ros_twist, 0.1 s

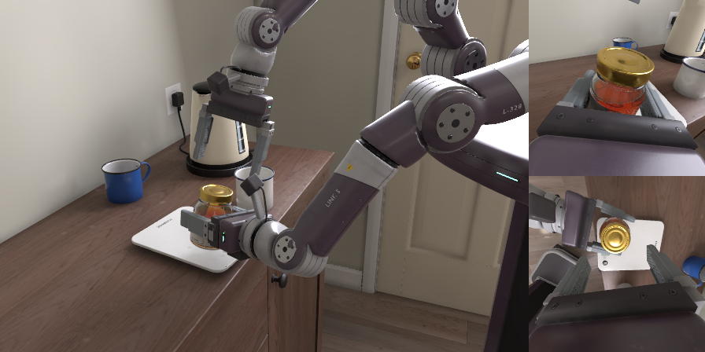R 585 -129 1029, 29 3 -96, 74 -64 21, 94. L 629 -131 930, 37 -92 -9, -92 -35 -19, 73. Camera 817 618 1336, -34 -85 -40, -93 38 -1

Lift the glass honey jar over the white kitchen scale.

right_twist: {linear: {x: 0.007, y: 0.000, z: -0.014}, angular: {x: 0.00, y: 0.00, z: 0.00}}
right_gripper: {position: 0.094}
left_twist: {linear: {x: -0.039, y: -0.039, z: -0.002}, angular: {x: 0.08, y: -0.01, z: -0.15}}
left_gripper: {position: 0.063}
